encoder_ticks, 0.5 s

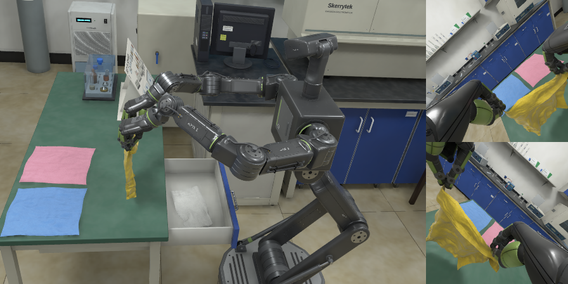R joints 83 15 -62 73 45 -76 40, 667 -42 1041, 17 4 -99, 97 18 17, 0, tips 17 46 122, 23 56 126, 5 49 122, -10 43 56, -22 42 51. L joints 99 31 -81 74 66 -66 37, 672 146 1089, 17 -3 -99, -97 15 -17, 0, tips 14 -41 124, 26 -46 124, 7 -47 126, -10 -43 56, -22 -42 51. Torso joints 381. Base. Camera 615 1368 1918, -15 -82 -55, -99 12 9
2990,2224,1345,2873,2555,1186,2497,0,17,46,122,23,56,126,5,49,122,-10,43,56,-22,42,51,3177,2396,1124,2886,2804,1292,2472,0,14,-41,124,26,-46,124,7,-47,126,-10,-43,56,-22,-42,51,381,0,0,2048

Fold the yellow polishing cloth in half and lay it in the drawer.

2990,2218,1344,2856,2556,1194,2490,0,18,64,112,20,40,119,5,43,118,-10,42,56,-21,42,51,3174,2389,1123,2870,2807,1296,2464,0,19,-70,110,18,-33,118,4,-33,117,-10,-43,56,-22,-42,51,381,23,0,2048
